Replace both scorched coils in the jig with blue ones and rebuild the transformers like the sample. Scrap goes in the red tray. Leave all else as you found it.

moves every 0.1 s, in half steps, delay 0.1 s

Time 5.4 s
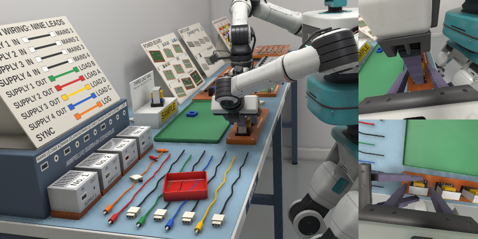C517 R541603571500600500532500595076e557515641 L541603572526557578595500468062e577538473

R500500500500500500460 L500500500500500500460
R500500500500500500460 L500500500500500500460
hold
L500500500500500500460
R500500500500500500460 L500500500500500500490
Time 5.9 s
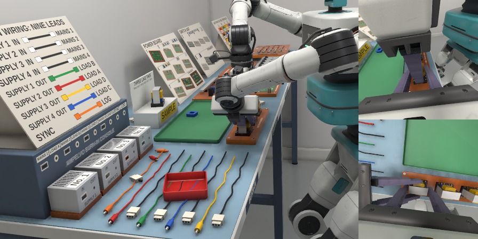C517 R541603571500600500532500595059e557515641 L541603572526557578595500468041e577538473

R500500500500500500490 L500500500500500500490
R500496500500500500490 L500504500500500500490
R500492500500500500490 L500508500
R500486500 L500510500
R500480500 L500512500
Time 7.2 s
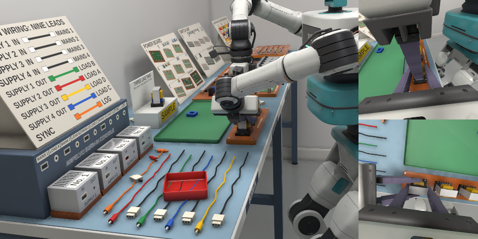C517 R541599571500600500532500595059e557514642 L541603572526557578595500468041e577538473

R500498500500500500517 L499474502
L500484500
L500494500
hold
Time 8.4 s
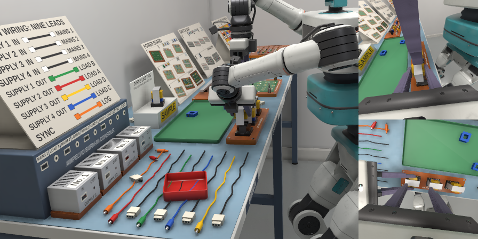C517 R543582579499600499533501595061e561506649 L539596572526558578595500468041e577535473

R498520597501504498500 L419516526e439512554
R496526596501504498500 L413522529e437520562
R496528596503504499500 L414528530e442524565
R494530595503504499500 L433536523
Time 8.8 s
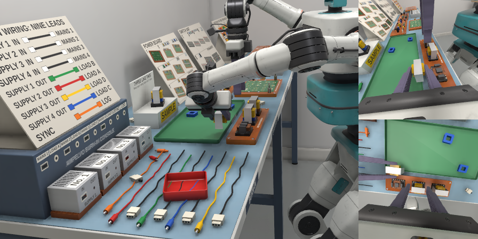C517 R542586600500600499535501594056e563505669 L521600578527557577595499468041e565537485

R495532593500504500500 L460542513
R495532593500504500500e524518577 L481540505
R494532595503504499500e528518573 L495532501
R493532594503504499500e530524570 L501524498
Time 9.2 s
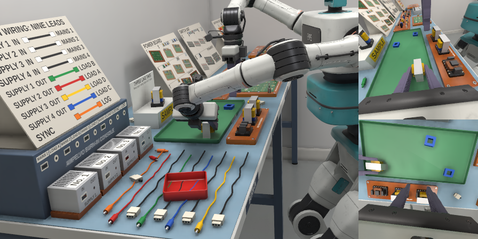C517 R541593620500600499538501593056e567509687 L513609581526557578595500468041e558544494

R495532593e535528570 L501518498
R495534593500504500500e537530567 L500508500
R495538590
R494542583503504499500
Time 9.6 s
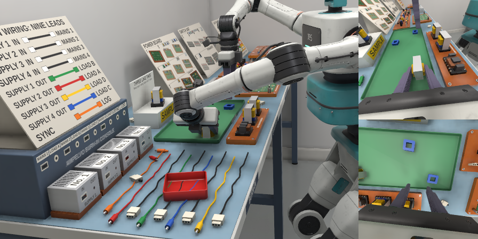C517 R540601641500600499541501591056e575516703 L514612581526557578595500468041e557546494

R497542571
R497536547
R498526522
R498514508
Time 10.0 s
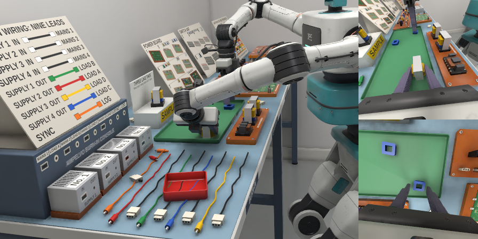C517 R539609654500600500542500591056e581523713 L514612581526557578595500468041e557546494

hold
hold
hold
L500500500
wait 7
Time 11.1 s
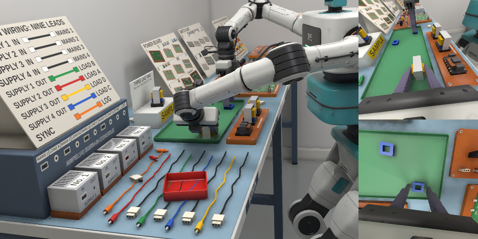C517 R539610655500600500542499591056e581524713 L514612581526557578595500468041e557546494

R501506498 L500500500500500500515
R501512498
R500516500500502500500
R500516500
R502512501
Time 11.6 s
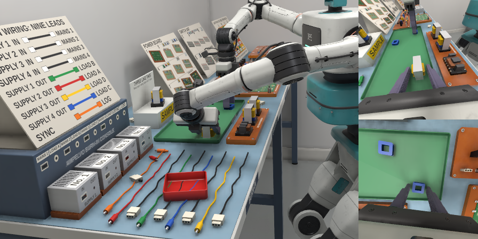C517 R539612654500600500542500591056e581525713 L514612581526557578595500468056e557546494

R502508501500500500460 L498498499
R500506500500500500460 L497490493
R500502500500500500460 L497480486
R500500500500500500460 L492468474491500504500
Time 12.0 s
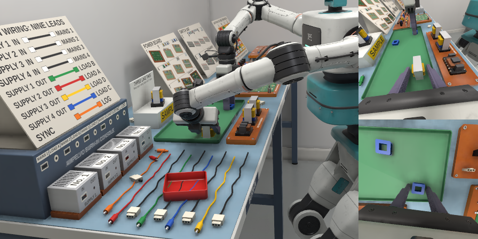C517 R539615654500600501542499591049e580525713 L513611581526557578595500468056e557545494

R500500500500500500490 L490458466480502506500
R500500500499500502490 L497456466473502510500
R500498500500500500490 L507462469469500509500
R500490500 L523470477466500510500
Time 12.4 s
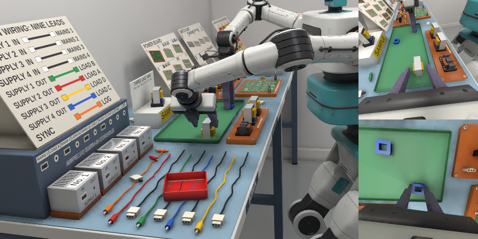C517 R539615654500600500542500591041e580525713 L512603574523568570595500468056e560536493

R500482500 L537480485466500510500
R500472500 L546492493468500511500e524446496
R500466500 L549500499468500511500e519458500
R500478500 L550502502466502510500e513462510
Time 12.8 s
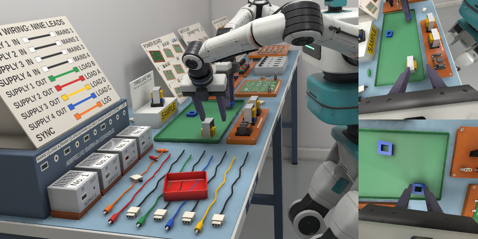C517 R539611655500600501542499591041e581524713 L519598570517585550595500468056e565522491

L550502502466502510500e510454522
R500500500 L550504502468500511500
L550506502468500511500e505450538
L548510501467500508500e498462543
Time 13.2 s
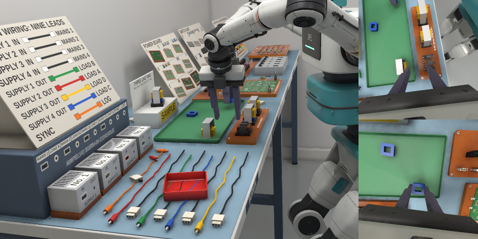C517 R539608655500600501542499591041e582523713 L530599571509596527595501468056e568511495

L544516501469500509500e497464552
L535528500474500508500
L524536498481500505500
L513534498489500503500
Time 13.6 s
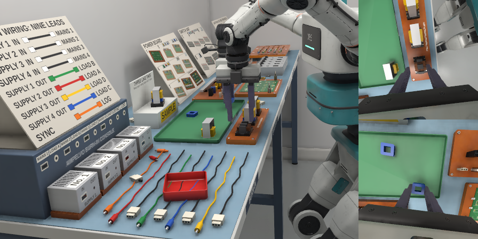C517 R539608655500600501542499591041e582523713 L540603571501600505595500468056e567503506

L504528500
L502516501
hold
hold
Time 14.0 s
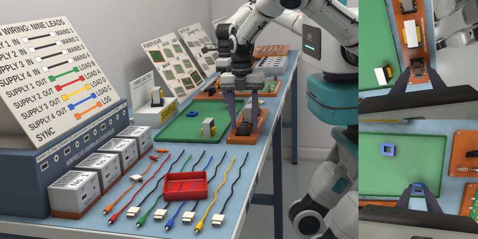C517 R539608654500600501542499591041e582523713 L541609571500600500595500468056e565504510

hold
R499486497500504500500 L500500500500500500460
R499470495500510500500 L500500500500500500460
R500454481500520500500 L500500500500500500460
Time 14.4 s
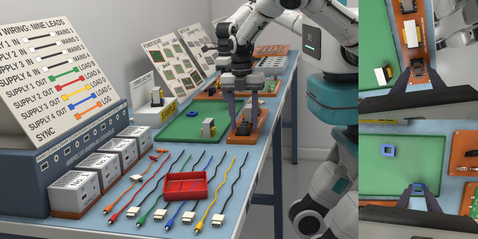C517 R539606654500600500544500590041e582523713 L541609571500600500595500468056e565504510

R501446463500530500500e493464477
R501454447500534500500e482458464 L498500499500500500460
R502464434500534500500 L500498500500500500490
R502476427500536500500 L500490500502500501490
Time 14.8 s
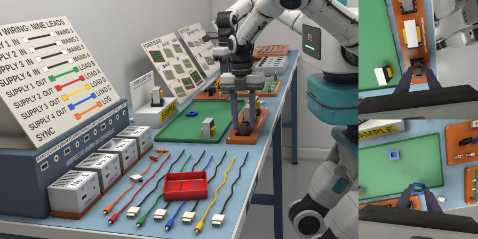C517 R539596645500600501563499577041e580516708 L541609571500600500595500468041e565504510

R503486425498536499500 L500480500502500501490
R501492424497534501500 L500472500
R501498424499534502500e473472437 L498466496
R502500422499534502500e474472431 L486468477498498499500
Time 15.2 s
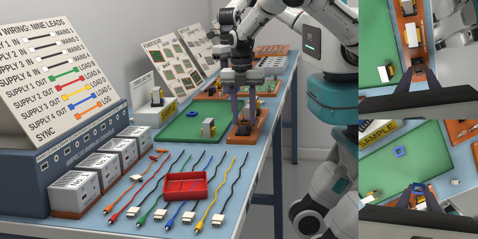C517 R540593628500600501582499557041e572510696 L541604571499600500595501468041e567502509

R502498422499536502500e475480433 L475476452499496497500
R502500422498536499500e477484433 L463488429501494498500e513528436
R501500424498534499500 L452498413500494500500e511550420
R500500423499534502500 L450506405499494502500e512558426
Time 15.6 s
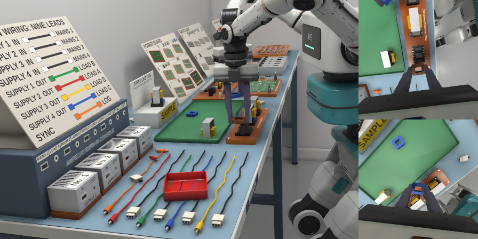C517 R540593611501600501594499533041e566505680 L535600559501600501596500471041e570504500

R501500424499534502500 L448506404499492502500e514558434
R504500423500534500500 L448506404497492501500e518546448
R502502422498536499500 L448508404497492501500e517534461
R501504424497536501500 L448508404499492502500e514538464
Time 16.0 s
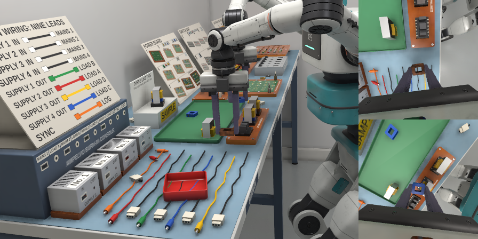C517 R541593594501600501600499507041e564502663 L523601537500600500597500477041e573517485

R501506424499534502500 L447506405500492500500e511538469
R503514425499534502500 L448506404500492500500e507526481
R503522429499534502500 L448506404499492502500
R501530447499528502500 L449506406497492501500
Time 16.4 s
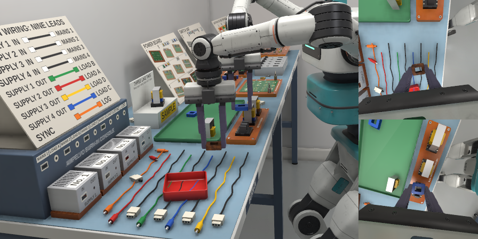C517 R541595577500600501598500480041e563503646 L512603516501600501599500483041e576524478

R500536465500518500500 L449506406497492501500
R499532483498510499500 L447506405499492502500
R499522495 L447506405499492502500
R500512500 L451508410497492501500
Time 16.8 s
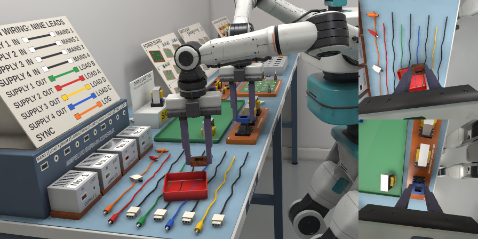C517 R541602570500600500595500468041e562507637 L500604495501600501599499489041e574528478

R502504501 L452512420496494502500
L465516442498496503500
L480516467
L490510489
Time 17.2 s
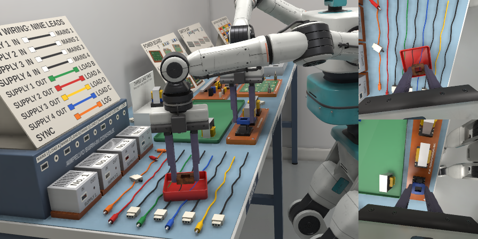C517 R541603571500600500595500468041e562508637 L492607479500600501600500493041e567534483

L496504500
hold
L500498500500498500500
hold
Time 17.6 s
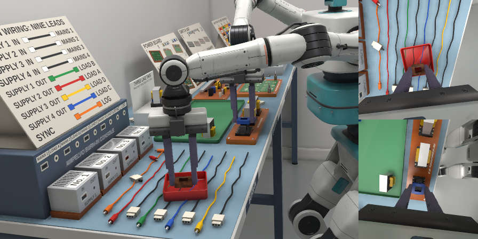C517 R541603571500600500595500468041e562508637 L491608478500600500600500493041e566535484

hold
L500500500
R500504500 L500504500
R500508500 L500510500
R500512500 L500512500
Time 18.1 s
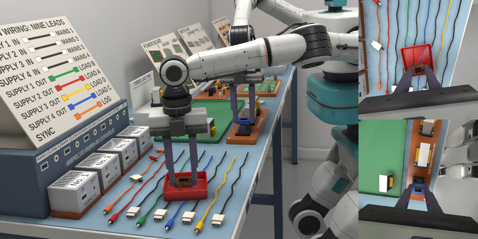C517 R541604571500600500595500468041e562508637 L491609478500600500600500494041e566535484

R500512500 L500510500
R500510500 L500510500
R500510500 L500510500
R500510500 L500510500
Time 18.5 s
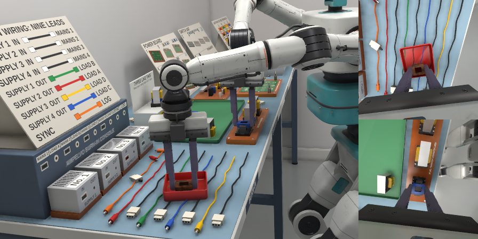C517 R541606571500600500595500468041e561509636 L491611478500600500600500494041e566536484

R500510500 L500510500
R500510500 L500510500
R500510500 L500510500
L500510500
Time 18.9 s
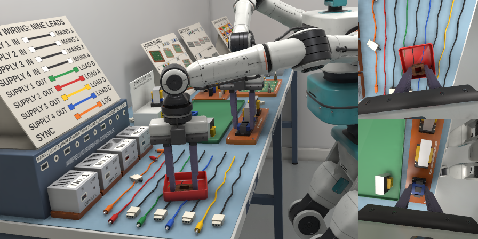C517 R541609570500600500595500468041e561510636 L491613478500600500600500494041e566537484

L500508500
L500506500
hold
hold
L500500500
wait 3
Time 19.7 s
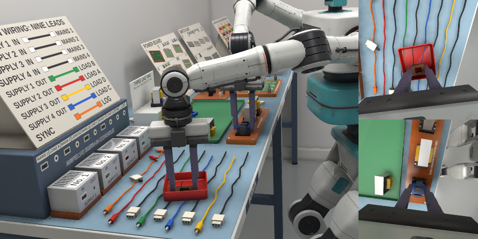C517 R541609570500600500595500468041e560510636 L491614478500600500600500494041e566538484

R500502500500500500515 L500500500500500500515
hold
hold
hold
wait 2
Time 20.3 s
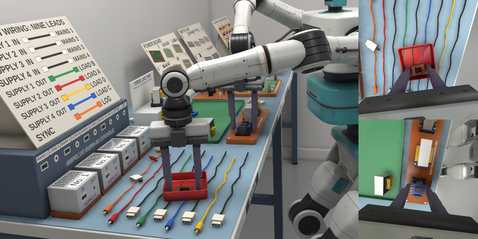C517 R541609571500600500595500468056e560510636 L491615478500600500600500494056e566538484

R500496500 L500498500
R500488500 L500492500
R500480500 L500482500
R498472499 L500472500
R501468503500498500500 L501468510503502499506
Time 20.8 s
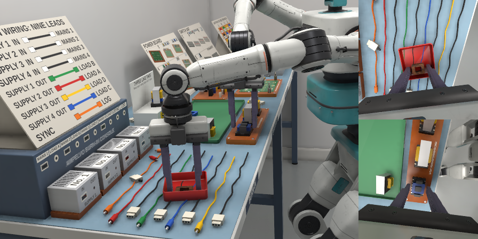C517 R541607571500600500595500468056e561509636 L491613478500600500600500494056e566537484

R503468511500492500500 L504468533507502500500
R504472516500484500460 L509474559514504499500
R504482516500474500460 L516482586523506497500
R504488512500466500460 L519488605530508497500
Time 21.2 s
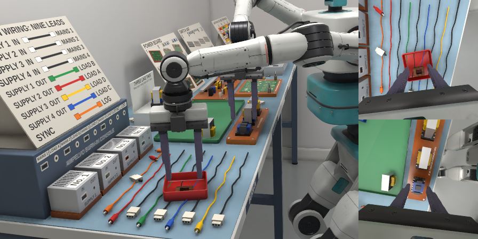C517 R542600573500600500597500474056e562506640 L492606485500600506600500492062e567534483

R504494512500464500500 L521494613534510495500
R504494512500464500460 L521496613535510496500
R503494514500464500475 L521496613535510496500e498510499
R504494512500464500500 L522496611535508493500
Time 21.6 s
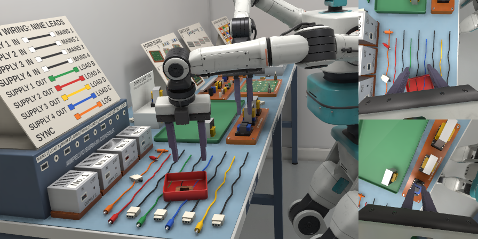C517 R543598575500600500600500501016e561507644 L497604509504596529599500485062e569536481

R504494512500464500500 L521496613535508493500
R505494515503464499500e497500512 L522496611534510495500
R503494514503464499500e499498513 L523496609534510495500
R504494512500464500500e498502515 L523496609533508492500
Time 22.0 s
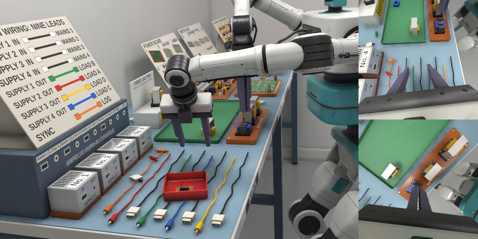C517 R544597578500600500596500528005e560507648 L502603534511585551598500478062e567539482

R504496512500464500500e496504519 L523498609534508490500
R503496514500464500500e496504519 L522500607533510492500
R504496512500464500500 L522506599530508492500
R506496513501464498500 L520510582526506492500
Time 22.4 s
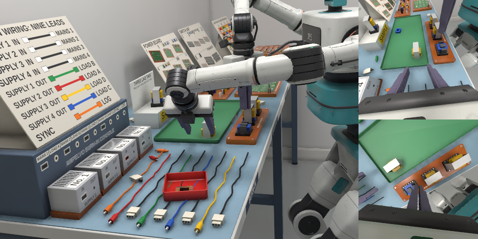C517 R544595581500600500584500554005e559508652 L507603558521569569596500472062e563546486

R505496515501464498500 L515512556517504494500
R503496514500464500500 L509510531511502497500
R504494512500464500500
R504496512500464500500
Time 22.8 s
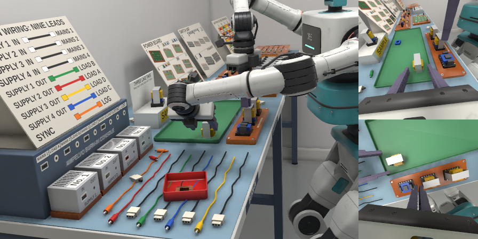C517 R546594584500600500566500575005e558509656 L510605572526557578595500468062e560552490

R505496515500464500500
R505496515500466500500
R503496514500468500500
R504496509501474498500e502498508
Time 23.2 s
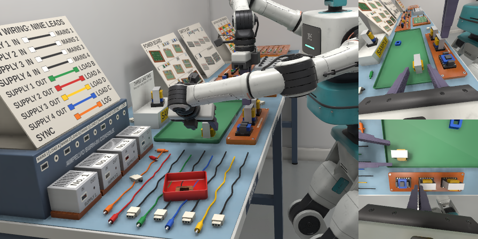C517 R547593587500600500543500590005e558511660 L511605572526557578595500468062e561552489

Re503496502
L500500500
R500500500
hold
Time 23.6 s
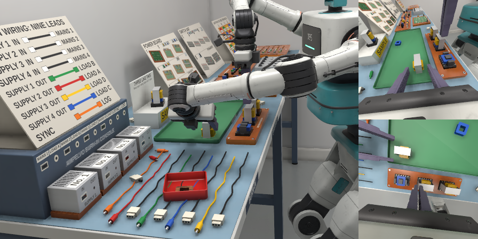C517 R547593588501600500532500595005e558511661 L511605572526557578595500468062e561553489

L501504505
L506514517
L510522530
L513524533e496502507
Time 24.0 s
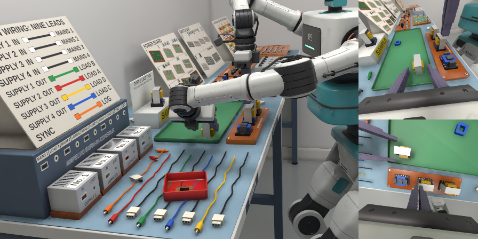C517 R547593588501600500532500595005e558511661 L511607574526557578595500468062e560553490

L512522531
L509518524
L506512517
L502506508
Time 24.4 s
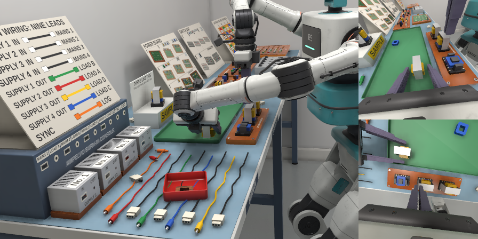C517 R547593588501600500532500595005e558511661 L514611581526557578595500468062e559554491

hold
hold
L500500500500500500460
L500500500500500500460
L500500500500500500460
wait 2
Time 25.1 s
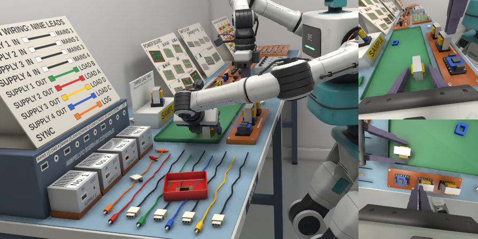C517 R547593588501600500532500595005e558511661 L514612581526557578595500468062e559555492

L501500498500500500460
hold
hold
L500496500
L500488500
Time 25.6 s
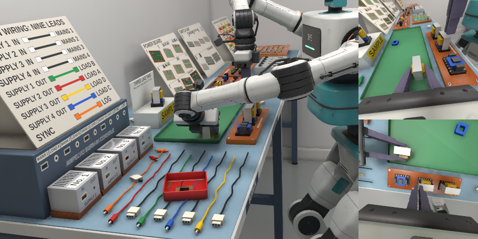C517 R547593588501600500532500595005e558511661 L514612581526557578595500468041e559555492

L500478500
L500472500
L504468498
L517462494
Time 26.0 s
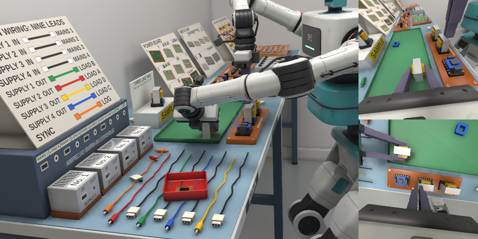C517 R547593588501600500532500595005e558511661 L514608581526557578595500468041e560553491

L537458489
L562458479
L582462472
L590470470e562476439
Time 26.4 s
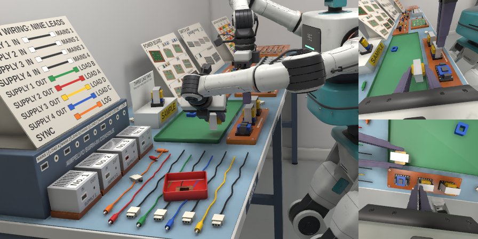C517 R547593588501600500532500595005e558511661 L522600578526558578595500468041e565549483

L582480472e560486447
L565490478e544494466
L542504485e530500478
L519516495
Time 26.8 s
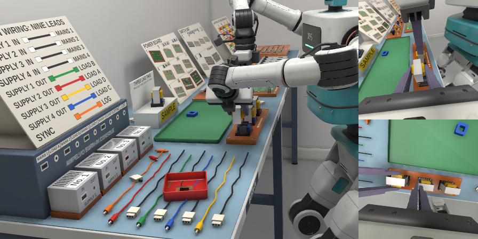C517 R547593588501600500532500595005e558511661 L539595572525557578595501469041e578545471

L505522499
L500524500
L498520499
hold
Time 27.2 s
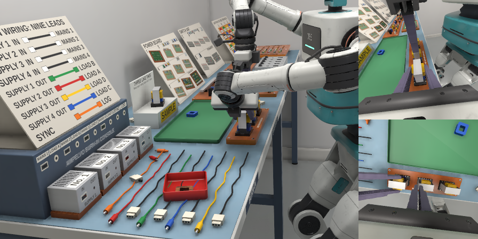C517 R547593588501600500532500595005e558511661 L542600572526557578595500468041e579547470

hold
hold
L500504500
L500510500
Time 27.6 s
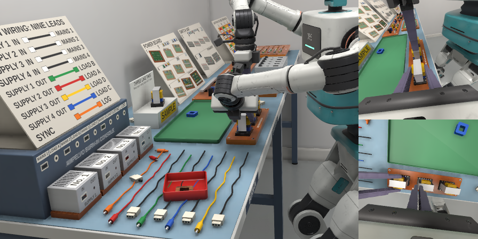C517 R547593588501600500532500595005e558511661 L542601572526557578595500468041e579548470

L500514500
L500512500
L500506500
hold
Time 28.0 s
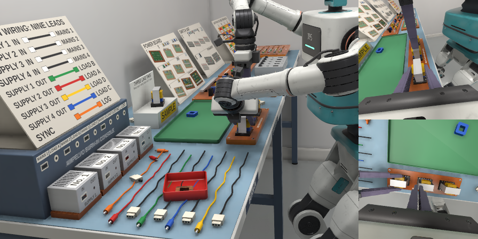C517 R547593588500600500532500595005e558511661 L542603572526557578595500468041e579549471

hold
R495500485 L502504501498500499521
R489500468 L502502501
R481502442
R474504423
